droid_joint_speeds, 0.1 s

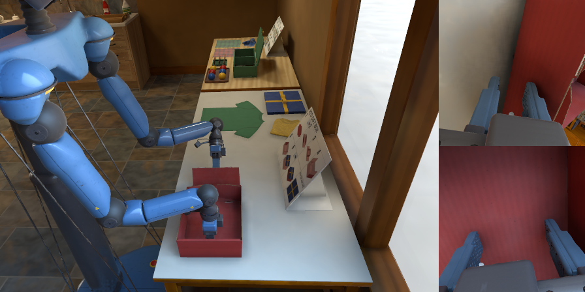R joints -16 7 88 0 -95 16, 464 -103 15, 0 0 -100, 0 -100 0, 80. L joints 24 10 81 39 -107 -17, 461 240 56, 0 -66 -75, 1 -75 66, 31. Torso joints 718. Base. Camera 593 -882 974, -8 82 -56, 100 5 -6

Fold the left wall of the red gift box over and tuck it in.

[0.00, 0.00, 0.00, 0.00, 0.00, 0.00, 0.15, -0.10, -0.08, 0.26, 0.09, -0.06, 0.19, 0.54, 0.000, 0.000, 0.000, 0.00]
